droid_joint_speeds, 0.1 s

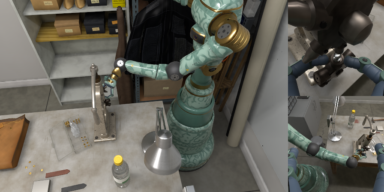R joints 94 34 -26 88 119 -99 72, 358 -90 562, 0 87 -50, 100 2 5, 83, tips 0 -50 96, 0 49 97. L joints 38 -13 -16 60 -57 -72 161, 551 118 113, 62 61 -49, 71 -71 0, 15, tips 0 13 84, 0 -12 85. Torso joints 413. Camera 489 750 832, -13 -64 -76, -98 20 1

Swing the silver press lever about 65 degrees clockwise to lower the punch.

[0.00, 0.00, 0.00, 0.00, 0.00, 0.00, 0.00, 0.00, 0.000, 0.000, 0.000, 0.000, 0.000, 0.000, -0.16, -0.07, -0.06, 0.24, -0.07, -0.12, -0.05, 0.82, 0.000, 0.000, 0.000, 0.000, 0.000, 0.000, 0.000]
